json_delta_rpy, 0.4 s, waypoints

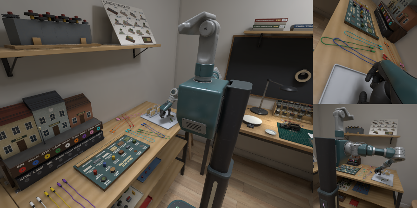R 404 -353 58, 1 0 -100, 43 90 0, 13, tips 17 27 106, 18 67 107, 6 43 75, -10 40 66, -22 39 59. Base. Camera -118 651 680, 48 -78 -40, -85 -53 2

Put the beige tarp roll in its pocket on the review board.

{"arm": {"position": {"x": 12.1, "y": -139.1, "z": -1.1}, "rotation": {"roll": 0.0, "pitch": -0.2, "yaw": 18.3}, "thumb": {"thumb_x": 0.1, "thumb_y": -0.1, "thumb_z": -0.1}, "middle": {"middle_x": 0.0, "middle_y": 0.0, "middle_z": 0.1}, "ring": {"ring_x": 0.0, "ring_y": 0.0, "ring_z": 0.2}, "little": {"little_x": 0.4, "little_y": 0.2, "little_z": -0.4}}, "base": {"forward": -0.1, "left": 0.0, "turn_left": 0.0}}
